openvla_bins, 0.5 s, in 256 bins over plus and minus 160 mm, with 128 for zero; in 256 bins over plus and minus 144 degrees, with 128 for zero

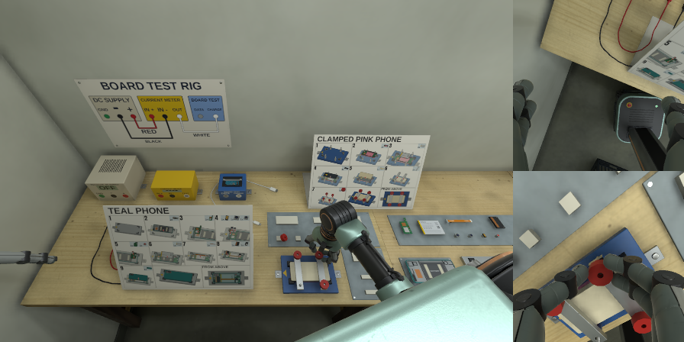R 209 270 793, 0 65 76, 83 42 -36, 19, tips 0 -19 145, 12 13 145, -12 21 147. L -524 212 508, -6 52 85, 94 -26 22, 126, tips 0 75 145, 12 -74 147, -12 -74 147. Base. Head -20 49. Camera 833, 0 -65 -76

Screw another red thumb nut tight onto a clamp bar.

127 128 127 128 128 128 64 128 123 128 128 137 129 128 130 128 128 128 128 128 128 128 255 128 128 128 128 128 128 128 128 128 128 128 128 128 128
